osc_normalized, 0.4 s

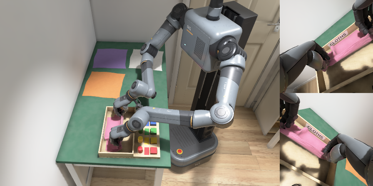R 578 42 67, -1 1 -100, 91 -41 -1, 0, tips 16 46 121, 24 57 124, 6 57 124, -13 52 121. L 648 195 66, 1 -1 -100, -91 41 -1, 0, tips 17 -43 121, 24 -58 125, 6 -58 124, -13 -52 121. Base. Camera 791 799 1051, -28 -64 -72, -92 40 0

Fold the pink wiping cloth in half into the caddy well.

[-0.135, 0.066, -0.128, 0.000, 0.000, 0.000, 1.00, 0.000, 0.000, 0.000, 0.000, 0.000, 0.000, 0.000, 0.000, 0.000, 0.000, 0.000, 0.000, -0.130, 0.063, -0.134, 0.000, 0.000, 0.000, 1.00, 0.000, 0.000, 0.000, 0.000, 0.000, 0.000, 0.000, 0.000, 0.000, 0.000, 0.000, 0.000, 0.000, 0.000, 0.000]
